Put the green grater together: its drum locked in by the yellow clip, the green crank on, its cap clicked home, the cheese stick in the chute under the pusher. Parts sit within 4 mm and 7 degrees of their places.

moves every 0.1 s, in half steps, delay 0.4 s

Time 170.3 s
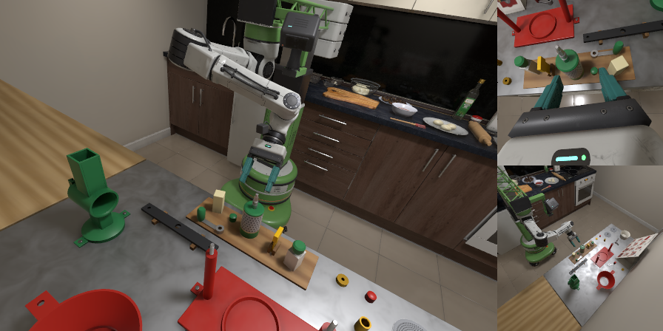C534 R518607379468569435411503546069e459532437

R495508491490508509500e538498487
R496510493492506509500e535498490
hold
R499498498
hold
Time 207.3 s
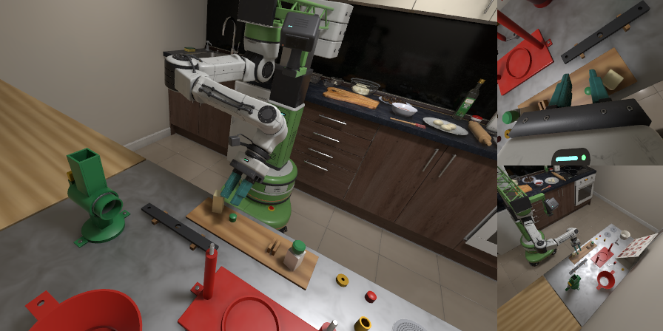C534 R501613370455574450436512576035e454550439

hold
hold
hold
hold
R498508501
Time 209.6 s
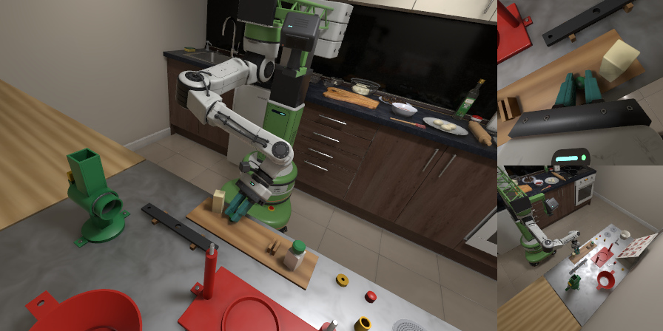C534 R503630373446571455436500576021e464559432

R497460497499500496500
R493460491497498488500
R476448480493498477500
R452438472490500465500
R428438473485502456500e400484589
R407444481482502453500
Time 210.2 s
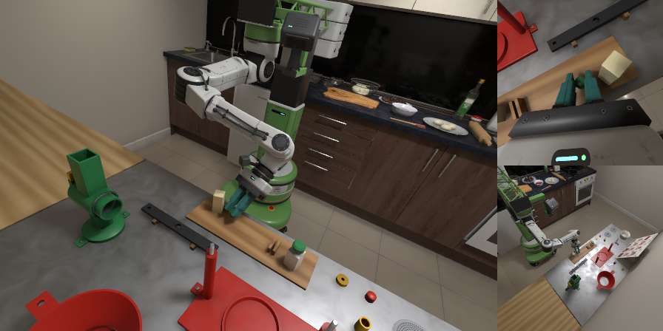C534 R502624372448572454435502576021e462556433

R394456493482502453500
R389466505483502455500
R387474511484504457500
R384480516485504461500
R383486519485504463500
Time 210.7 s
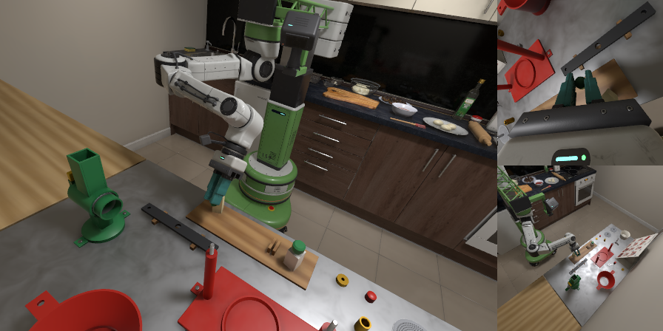C534 R485610367473579445442532575021e443552451

R383490521483504463500
R383494521483506463500
R383496519486506465500
R382502517486506466500
R382504515484506467500
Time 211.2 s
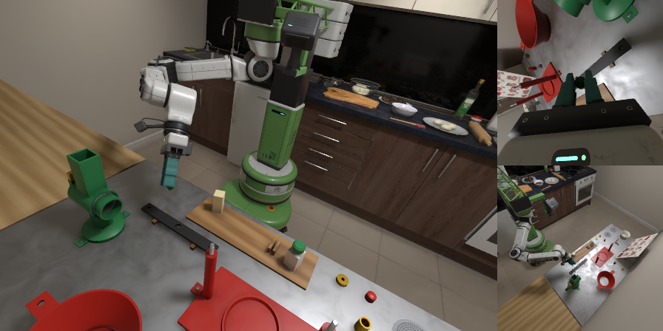C534 R456604371500576434462561570021e427564484

R380508511484506467500
R381510507484506467500
R386514501484506467500
R390516494484508467500
R404518484485508469500
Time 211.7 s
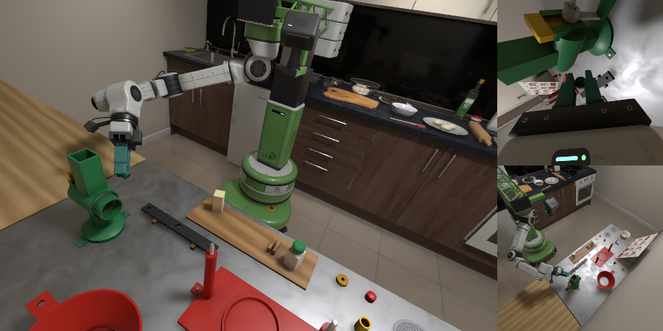C534 R421604376520561423490579560021e429583501

R426516475485510471500
R461512472487508477500
R492506473491506484500
R514502477496504493500
R522500481
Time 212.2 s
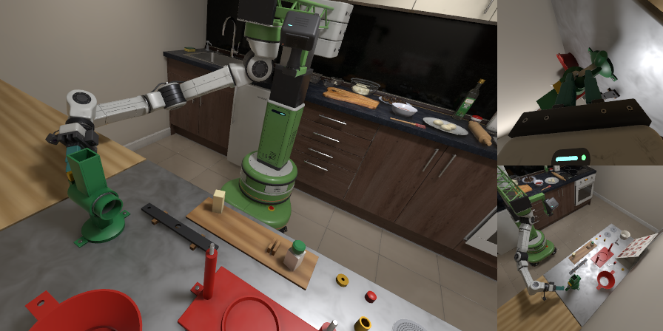C534 R396608375530543415515586549021e432588490

R518498489
R507498496500500500500
hold
hold
hold
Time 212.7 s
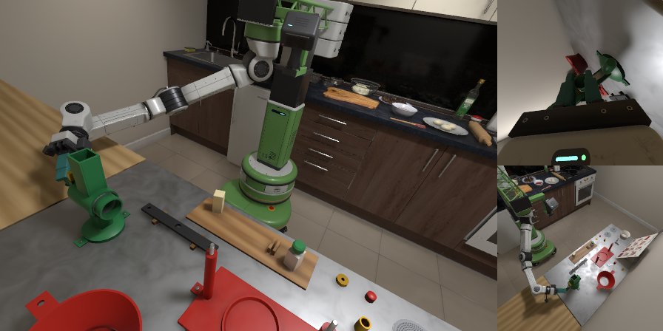C534 R396610370530535411526586543021e436589482

R508498498498500501500
R515496496
R519498493
R516498491
R516500491
R518498491
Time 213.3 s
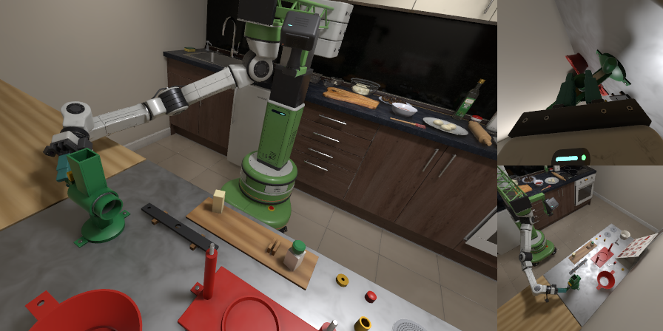C534 R397610369530535411526587543021e436590482

R515498494
R516500491
R516500491
R515498494
R508498498
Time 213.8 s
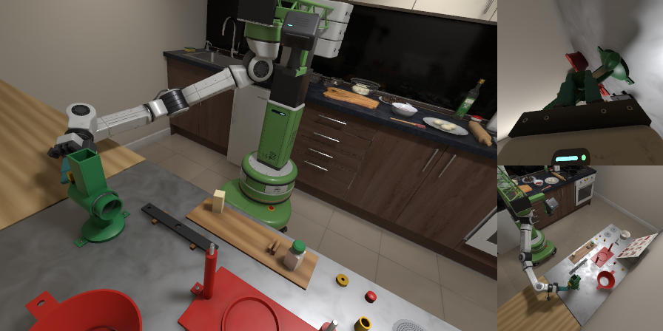C534 R400609368529535411526587542021e436592483

R501498502
R495498504
R491498507
R491498507
hold
